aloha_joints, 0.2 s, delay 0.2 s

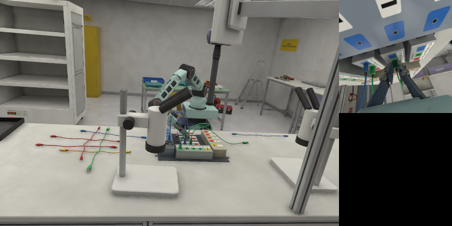R joints 32 56 -11 72 43 92 35, 512 -172 63, 0 75 -66, -100 0 0, 15. Torso joints 428. Base. Camera 1760 -433 606, -95 11 -31, 9 99 8
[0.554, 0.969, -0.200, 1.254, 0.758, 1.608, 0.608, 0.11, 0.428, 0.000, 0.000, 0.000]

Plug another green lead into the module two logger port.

[0.546, 0.960, -0.205, 1.265, 0.752, 1.593, 0.609, 0.19, 0.428, 0.000, 0.000, 0.000]
